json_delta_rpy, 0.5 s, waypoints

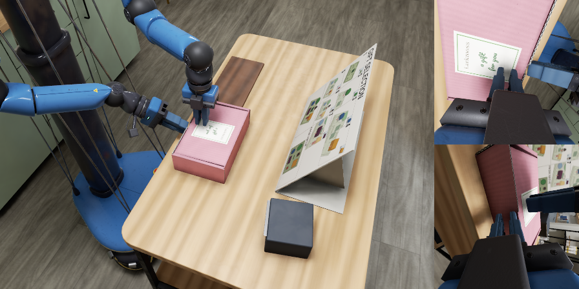R 380 -42 59, 84 20 -51, 52 1 86, 14. L 440 -23 94, 1 -7 -100, -100 -9 0, 13. Base. Camera 776 -691 880, -25 58 -77, 93 37 -2

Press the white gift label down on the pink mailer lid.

{"right": {"position": {"x": -18.4, "y": -13.0, "z": 24.5}, "rotation": {"roll": 0.0, "pitch": 0.0, "yaw": 0.1}, "grip": 0.58}, "left": {"position": {"x": -0.1, "y": 10.0, "z": 28.7}, "rotation": {"roll": 0.0, "pitch": 0.1, "yaw": 0.0}, "grip": 0.56}, "base": {"forward": 0.0, "left": -0.1, "turn_left": 0.0}}
